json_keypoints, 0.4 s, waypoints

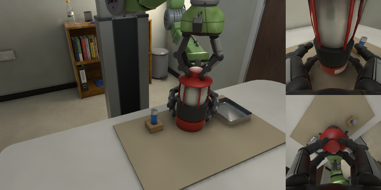R 597 -40 179, 0 0 -100, -69 -73 0, 21, tips 21 -18 145, 18 19 146, -18 14 145, -18 -14 145. L 595 -38 49, 74 -62 -26, -64 -77 0, 104, tips 18 61 146, 18 -60 146, -18 -45 146, -18 47 146. Base. Camera 966 -344 372, -80 34 -50, 40 92 -2
{"right": {"points": [597.5, -40.4, 299.2, 611.0, -25.2, 179.2, 583.2, -54.7, 179.2], "thumb": [20.9, -17.8, 145.2], "index": [18.4, 18.8, 145.7], "middle": [-18.4, 13.6, 145.0], "ring": [-18.4, -14.1, 145.0]}, "left": {"points": [506.0, 36.3, 80.5, 555.0, -85.7, 49.4, 634.7, 9.6, 49.4], "thumb": [18.4, 60.7, 146.3], "index": [18.4, -59.6, 146.2], "middle": [-18.4, -45.3, 146.5], "ring": [-18.4, 46.7, 146.3]}, "base": [0.0, 0.0, 0.000]}

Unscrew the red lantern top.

{"right": {"points": [597.4, -39.8, 301.4, 621.9, -31.0, 181.4, 572.2, -48.8, 181.5], "thumb": [19.3, -25.0, 145.7], "index": [18.4, 26.3, 146.4], "middle": [-18.4, 24.3, 145.8], "ring": [-18.4, -25.7, 145.5]}, "left": {"points": [505.4, 36.3, 80.4, 554.5, -85.5, 49.0, 634.0, 9.2, 49.4], "thumb": [18.4, 60.4, 146.3], "index": [18.4, -59.2, 146.3], "middle": [-18.4, 0.0, 134.5], "ring": [-18.4, 0.0, 134.5]}, "base": [0.1, -0.1, 0.000]}
